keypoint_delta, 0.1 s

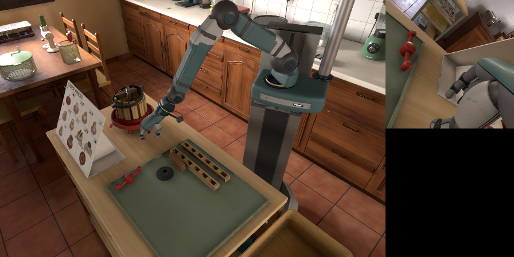R -208 774 899, -14 99 9, -92 -10 -39, 24, tips 15 20 124, 15 73 125, 6 43 75. Base. Camera 1715, -1 63 78, 100 2 0

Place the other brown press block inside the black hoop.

R550522471509497513505501500t500500500i500501500m500500499 B500500500
